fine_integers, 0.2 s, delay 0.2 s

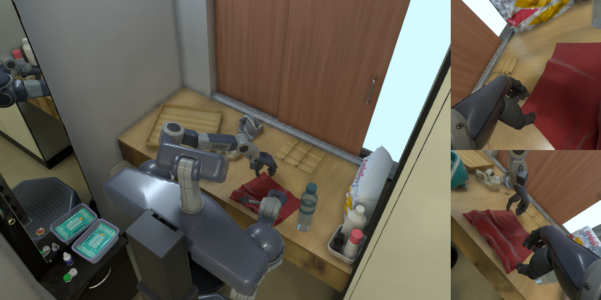R 423 -56 902, 14 5 -99, 94 31 14, 38, tips 15 20 124, 21 73 125, 4 74 125, -12 74 122, -27 76 109. L 611 95 830, -2 2 -100, -74 67 2, 38, tips 15 -20 124, 21 -73 125, 4 -74 125, -12 -74 122, -27 -76 109. Base. Camera -453 -498 2235, 55 43 -72, 60 -80 -1
42298,-5557,90241,17924,24706,1802,3815,1465,2037,12413,2095,7323,12530,405,7380,12486,-1242,7395,12176,-2736,7620,10922,61104,9469,83047,12751,-28636,-348,3810,1522,-2039,12402,2105,-7347,12524,378,-7351,12477,-1209,-7389,12191,-2728,-7560,10909,0,0,0

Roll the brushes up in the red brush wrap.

45363,-3705,89496,19906,23141,1491,3801,1453,2027,12372,2092,7337,12570,404,7397,12491,-1245,7364,12177,-2730,7604,10922,61085,9522,83091,12777,-28642,-338,3819,1531,-2084,12407,2102,-7364,12522,375,-7382,12481,-1219,-7431,12188,-2720,-7544,10909,2,1,2
